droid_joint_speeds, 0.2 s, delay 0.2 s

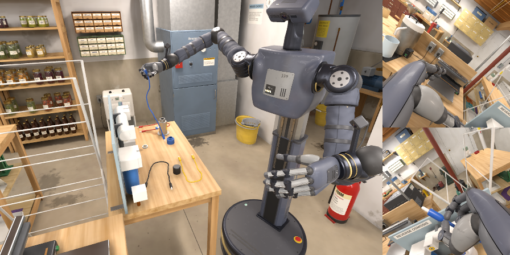R joints 50 123 -75 106 -140 -22 -47, 426 -570 473, 71 61 -35, 67 -74 7, 0, tips 19 37 107, 20 52 108, 7 45 62, -10 43 56, -22 42 51. L joints 22 15 24 108 68 -74 37, 577 264 425, 29 -93 -24, -96 -28 -9, 96, tips 15 12 123, 21 -106 124, 4 -106 125, -13 -107 122, -28 -104 102. Torso joints 792. Base. Camera 1037 471 766, -59 -67 -45, -75 67 -1

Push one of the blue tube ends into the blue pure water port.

[0.09, 0.00, 0.00, 0.12, 0.09, 0.26, -0.04, 1.00, 0.000, 0.000, 0.000, 0.000, 0.000, 0.000, 0.000, 0.000, 0.000, 0.000, 0.000, 0.000, 0.000, 0.000, 0.000, 0.00, 0.00, 0.00, 0.00, 0.00, 0.00, 0.00, 0.00, 0.000, 0.000, 0.000, 0.000, 0.000, 0.000, 0.000, 0.000, 0.000, 0.000, 0.000, 0.000, 0.000, 0.000, 0.000, 0.000, 0.000, 0.000, 0.00]
